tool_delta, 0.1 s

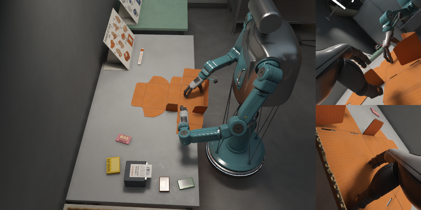R 217 1468 1362, -2 100 1, -92 -2 -39, 96, tips 15 -12 123, 21 106 124, 4 105 126. L 128 1397 1114, -3 75 67, 3 67 -75, 64, tips 15 -7 125, 21 -86 125, 4 -86 125. Base. Camera 1485, -1 76 65, 100 2 0

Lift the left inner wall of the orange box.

R499492516508500500491t500500500i500500500m500487502 L538534483504499499501t500500500m500500500 B500500500
